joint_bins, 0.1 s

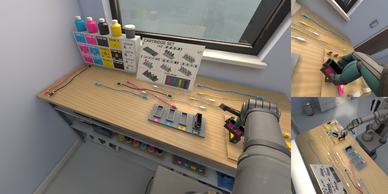R joints 40 -26 26 128 -7 41 28, 388 -89 115, 0 -1 -100, 78 -62 0, 21, tips 13 22 104, 20 55 105, 5 55 105. Torso joints 378. Base. Camera 14 188 552, 65 25 -72, 36 -93 0

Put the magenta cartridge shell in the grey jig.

112 128 119 129 138 127 105 19 128 128 128 128 128 128 128 128 128 128 128 128 128
